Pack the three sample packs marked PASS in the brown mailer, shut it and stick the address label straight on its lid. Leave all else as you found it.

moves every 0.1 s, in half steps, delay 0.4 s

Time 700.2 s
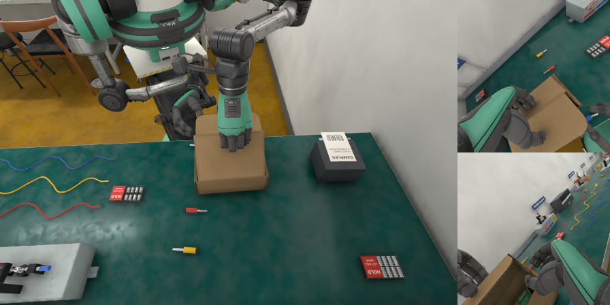C554 R477614360547520414412497452023t515528624i521565625m504566625r488566621l472567610e396627411 L503602343498592540495460591054t515488624i521419625m504418626r487419622l473416609e547556417

R438500493503494506500e429494525 L503506506486498500500m500511500
R437502467506488515500t500505500i500495500m500495500r500496500l501494500e417488526 L501508510482498499500t500495500i500505500m500506500r500505500l500505500
R452500436510482525500t500505500i500495500m500495500r500495500l501494500e426484503 L501508510478498499500t500496500i500505500m500506499r500505500l500505500
R462500419510478529500t500504500i500495500m500495500l500494500 L501510508476498500500t500496500i500505500r500505500l500505500
R465500416510476529500t500505500i500495500m500495500r500495500l500494500 L503512506478498499500t500496500m500501499
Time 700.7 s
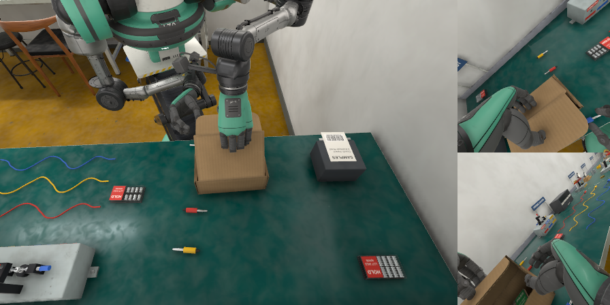C554 R473614361547521414413496451017t515531624i521563625m504563625r488564621l472564610e394627412 L503603343498593537495463593049t515486624i521422625m504421626r487421622l473419609e548557418

R468500422510476529500t500505500i500495500m500495500r500495500l500496499 L501512506477500497500t500495500
R471500427510478529500t500505500i500494500m500495500r500495500 L499512508477500497500i500499500
R474500435510478529500t500502500i500498500m500499500r500495500l500499500 L499512508478500499500t500492499i500503500m500502500r500504500l500504500
R478498445510478529500t500507498i500495498m500497499e456466448 L501512506478500499500t501494499
R479500455512478529500t501514495i499491496m500495498e460464449 L501512506478500499500t501493499i500505499m500503500r500504500l500504500e516508528
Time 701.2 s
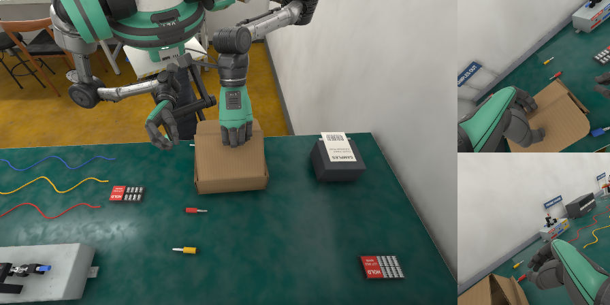C554 R461615342556542428428482433001t515539625i521554626m504554626r487556622l472554609e371621407 L503606344499599515493485599040t515482625i521429625m504426625r487428622l472426609e555560427

R482500460512480529500t502515495e465464455 L501512504475500498500m500503500r500503500l500503500
R485502468512478529500t501506499i500499500m500499500 L501512504475500498500
R486502474512478529500t501503499i501501500m500501500 L501514504478500499500t500493499
R489502481512478529500 L501514504478500499500
R490502485512478529500 L501514504476500500500i500502500
